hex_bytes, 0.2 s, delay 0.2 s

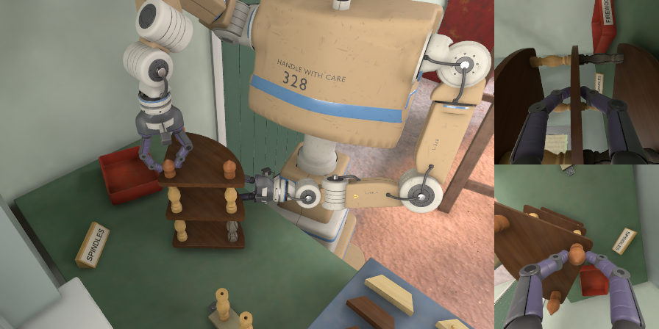R -173 511 587, 0 100 1, -95 1 -31, 22, tips 0 -19 146, 0 19 146. L -76 665 676, -100 -1 10, -1 100 -1, 6, tips 0 11 145, 0 -11 146. Base. Camera 802, 0 66 75, 100 0 0

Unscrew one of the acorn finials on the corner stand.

7FF7FA7FA800800800BF68007F480180080C7FF800800800800800800FFF800800800800800800800800800
